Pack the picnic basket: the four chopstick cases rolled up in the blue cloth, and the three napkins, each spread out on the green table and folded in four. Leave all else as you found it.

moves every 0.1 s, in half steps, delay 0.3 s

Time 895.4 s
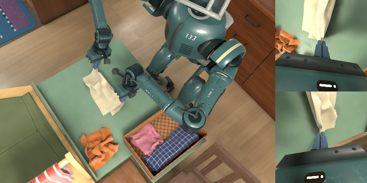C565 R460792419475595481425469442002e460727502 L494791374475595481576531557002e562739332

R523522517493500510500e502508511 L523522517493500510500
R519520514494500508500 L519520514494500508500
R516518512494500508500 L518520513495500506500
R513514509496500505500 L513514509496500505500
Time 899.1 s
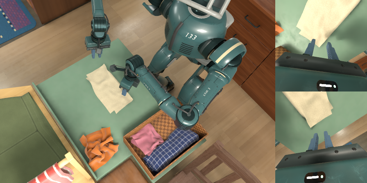C565 R460785431485598488406482472020e462725512 L498790386485598488543518588039e556741337

R477494508502522494500 L484500508507470498500
R477492508502522494500 L483500510507470498500
R477492508500524493500 L483502510507470498500
R478492506502524494500 L483504510507472498500
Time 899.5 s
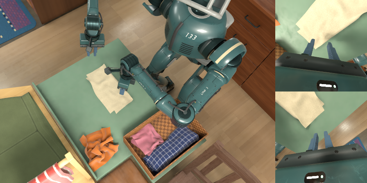C565 R454784433488599490401487490020e463726513 L494789388487599491522512597043e553743339

R478492506502522494500 L483504510505472496500
R478492506502522494500 L483508510505470496500
R480492507502524494500 L483510513505470496500e488502513
R478492506502524494500e502490494 L483512513505470496500
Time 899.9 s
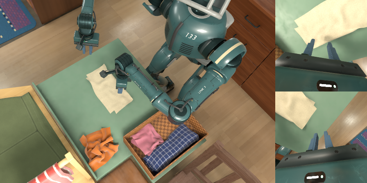C565 R449782435491599494401492507020e462725513 L490790390491599494500506600043e549744343

R479492505502524494500e502486494 L482512511504470498500
R479492505502524497500e499494492 L482512511504470498500
R479496505502522497500 L485514511504470498500
R481496506504522495500 L485518511504470498500
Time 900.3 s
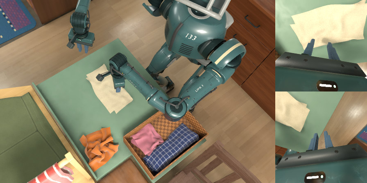C565 R445781436495600496403496524020e462725512 L486792392495600496478503597043e546745346

R481494506502524497500 L483518513502470497500
R482496504502522497500 L485516511502472497500
R485496504501518498500 L486516509502476497500
R489498502501512498500 L491512506503484500500
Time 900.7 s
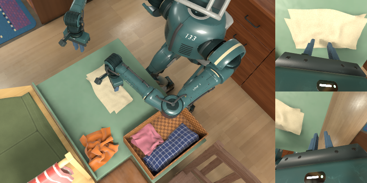C565 R440779437498600498409499541020e462724510 L483795395498600498456501590043e543748350

R494498501501508498500 L495506504500492500500
R497500500 L497502500500496500500
hold
hold
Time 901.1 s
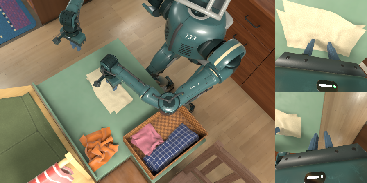C565 R437778438500600500415500553020e462724509 L480798397500600500441500581043e541750354

hold
L500504500
L500514500
L499520502
L497522500
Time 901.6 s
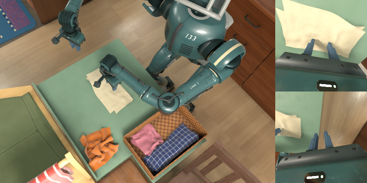C565 R437778438500600500416500554020e462724508 L479799397500600500440500580043e541750354

L497522500
L498522499
hold
R498502499500500500500 L498518499
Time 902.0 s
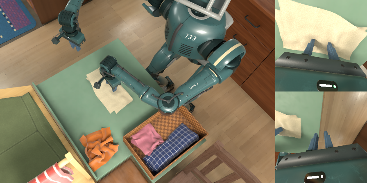C565 R437778438500600500416500554020e462724508 L479802397500600500440500580043e541752354

R498502499 L498514499
L498512499
L498510499
hold
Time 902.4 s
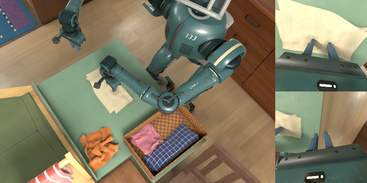C565 R437778438500600500416500554020e462724508 L479802397500600499440500580043e541752355

hold
hold
L500508500500500500497
hold
L498510499
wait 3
